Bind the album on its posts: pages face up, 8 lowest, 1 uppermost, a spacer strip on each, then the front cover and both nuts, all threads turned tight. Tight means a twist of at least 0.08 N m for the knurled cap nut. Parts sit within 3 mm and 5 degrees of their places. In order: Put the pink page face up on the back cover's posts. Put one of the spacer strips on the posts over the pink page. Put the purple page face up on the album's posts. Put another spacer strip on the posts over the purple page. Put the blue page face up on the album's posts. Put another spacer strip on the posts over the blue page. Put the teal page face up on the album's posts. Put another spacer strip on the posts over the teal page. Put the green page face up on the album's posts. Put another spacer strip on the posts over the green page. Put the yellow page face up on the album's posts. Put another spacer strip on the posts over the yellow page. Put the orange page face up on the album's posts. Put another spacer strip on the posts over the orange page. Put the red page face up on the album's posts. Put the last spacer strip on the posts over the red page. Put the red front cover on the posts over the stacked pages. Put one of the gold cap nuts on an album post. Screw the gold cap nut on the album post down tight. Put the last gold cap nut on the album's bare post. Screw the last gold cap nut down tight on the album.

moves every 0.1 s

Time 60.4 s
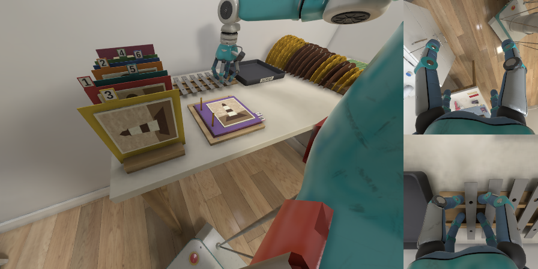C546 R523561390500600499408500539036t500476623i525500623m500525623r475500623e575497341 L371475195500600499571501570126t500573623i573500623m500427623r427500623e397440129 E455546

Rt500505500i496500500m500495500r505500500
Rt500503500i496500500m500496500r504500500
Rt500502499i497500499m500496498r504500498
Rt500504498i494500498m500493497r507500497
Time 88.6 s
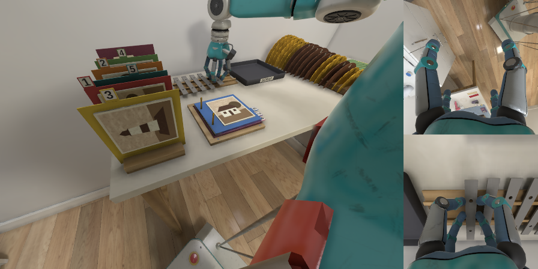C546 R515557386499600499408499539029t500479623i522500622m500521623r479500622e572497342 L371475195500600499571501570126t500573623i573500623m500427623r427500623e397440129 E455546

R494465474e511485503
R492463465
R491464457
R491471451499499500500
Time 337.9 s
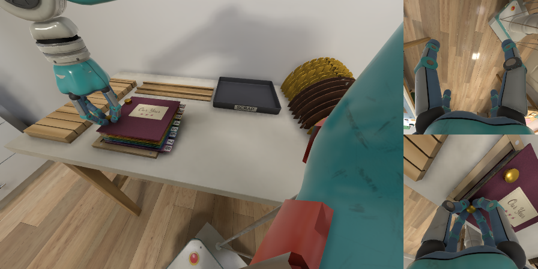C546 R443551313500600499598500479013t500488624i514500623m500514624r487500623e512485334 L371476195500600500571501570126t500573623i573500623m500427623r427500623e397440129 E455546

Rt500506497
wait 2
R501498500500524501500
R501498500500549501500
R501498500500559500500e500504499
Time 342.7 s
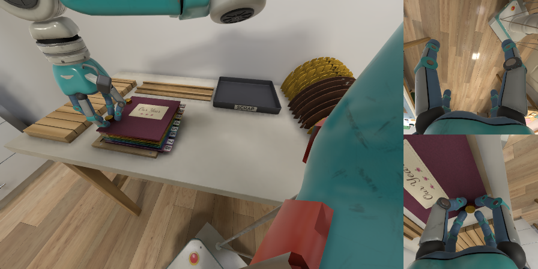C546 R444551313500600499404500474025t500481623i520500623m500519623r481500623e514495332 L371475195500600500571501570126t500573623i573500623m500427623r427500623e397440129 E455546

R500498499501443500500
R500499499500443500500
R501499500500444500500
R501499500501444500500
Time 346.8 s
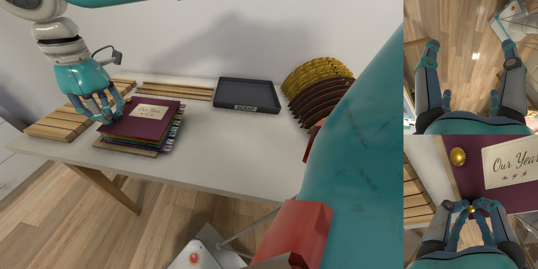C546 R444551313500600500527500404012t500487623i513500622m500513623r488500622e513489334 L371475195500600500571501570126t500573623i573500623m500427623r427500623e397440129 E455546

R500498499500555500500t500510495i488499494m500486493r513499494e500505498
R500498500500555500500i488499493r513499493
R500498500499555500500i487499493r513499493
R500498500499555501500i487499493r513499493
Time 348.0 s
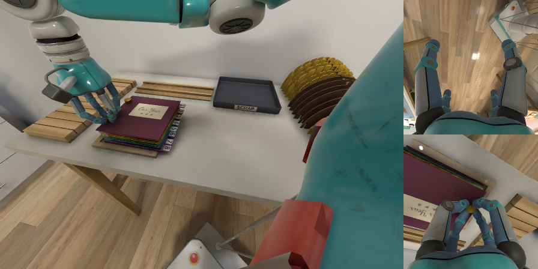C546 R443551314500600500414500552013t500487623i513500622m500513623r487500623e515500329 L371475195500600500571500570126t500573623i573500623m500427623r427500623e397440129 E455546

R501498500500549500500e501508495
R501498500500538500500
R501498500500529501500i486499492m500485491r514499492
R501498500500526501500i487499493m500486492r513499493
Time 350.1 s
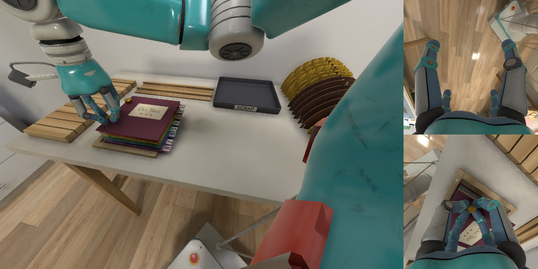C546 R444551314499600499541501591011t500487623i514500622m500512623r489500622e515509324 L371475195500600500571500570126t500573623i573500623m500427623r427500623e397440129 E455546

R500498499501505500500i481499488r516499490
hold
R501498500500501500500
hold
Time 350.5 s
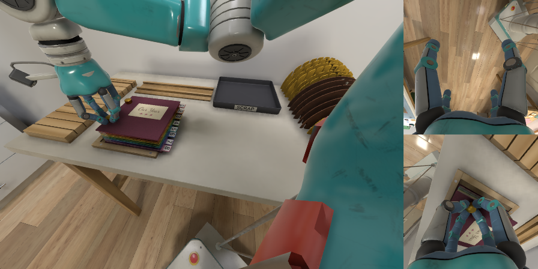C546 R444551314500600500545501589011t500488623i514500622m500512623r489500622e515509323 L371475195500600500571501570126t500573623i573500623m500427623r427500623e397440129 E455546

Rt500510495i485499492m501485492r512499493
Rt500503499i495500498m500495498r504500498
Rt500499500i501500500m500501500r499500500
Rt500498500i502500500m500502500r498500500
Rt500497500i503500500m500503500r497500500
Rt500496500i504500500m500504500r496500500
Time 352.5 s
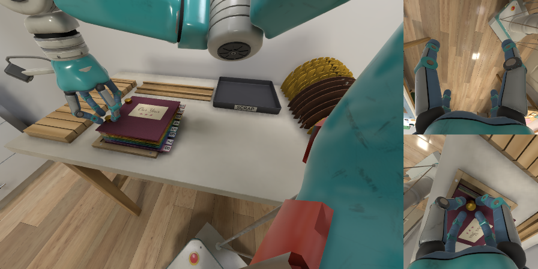C546 R444549314500600499545501589029t500479623i521500623m500521623r479500623e515508323 L371475195500600500571501570126t500573623i573500623m500427623r427500623e397440129 E455546

hold
R501486500t500495500i506500500m500506500r494500500e500492506
R503473504e501480515
R509468516500499501500e509470526
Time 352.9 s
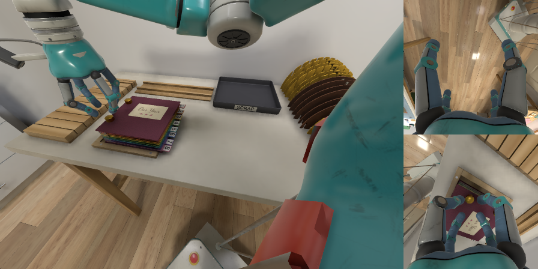C546 R445542315499600500545501589037t500475623i525500623m500525623r475500623e515504327 L371475195500600500571500570126t500573623i573500623m500427623r427500623e397440129 E455546

R516469528501499502500t500498500i502500500m500502500e518466532
R521475537e524474528
R523483541e526485520
R524489543e526490516
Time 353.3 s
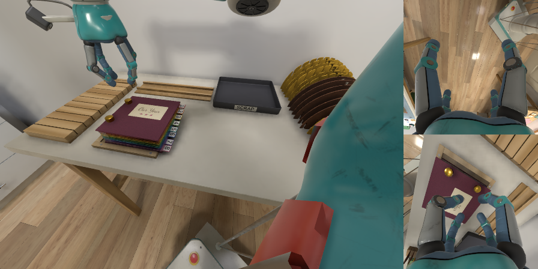C546 R453533332497600501544501590040t500474623i526500623m500526623r473500623e524494338 L371475195500600500571500570126t500573623i573500623m500427623r427500623e397440129 E455546

R524491543500500499500
R525491543499501499500
R523489541499501499500
R519489533
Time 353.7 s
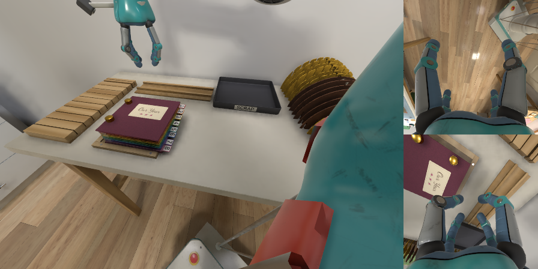C546 R463530348499600499545501589040t500474623i526500623m500526623r473500623e535489344 L371475195500600500571500570126t500573623i573500623m500427623r427500623e397440129 E455546

R514490523500500499500
R507494511
R502497503
hold
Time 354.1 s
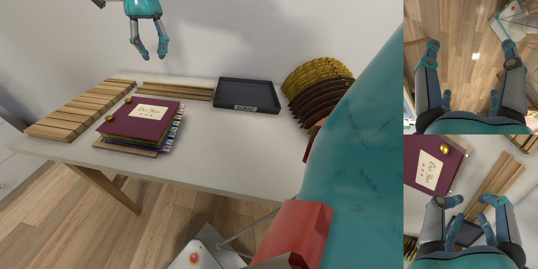C546 R466528355499600499545501589040t500474623i526500623m500526623r473500623e537487345 L371475195500600500571501570126t500573623i573500623m500427623r427500623e397440129 E455546

hold
hold
hold
hold
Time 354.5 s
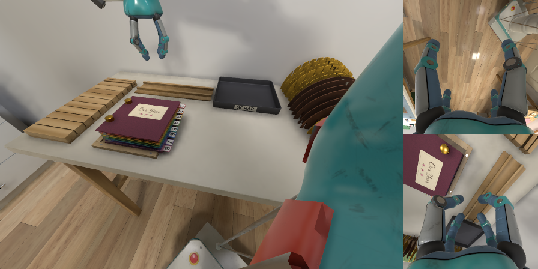C546 R466528355499600499545501589040t500474623i526500623m500526623r473500623e537487345 L371475195500600500571501570126t500573623i573500623m500427623r427500623e397440129 E455546

hold
hold
hold
hold
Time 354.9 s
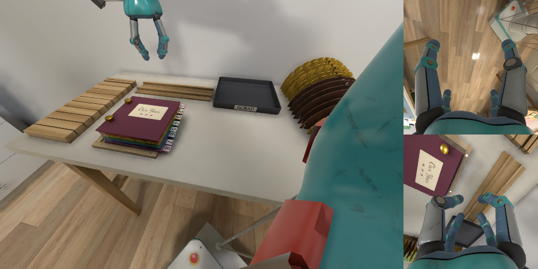C546 R466528355499600499545501589040t500474623i526500623m500526623r473500623e537487345 L371475195500600500571501570126t500573623i573500623m500427623r427500623e397440129 E455546

done
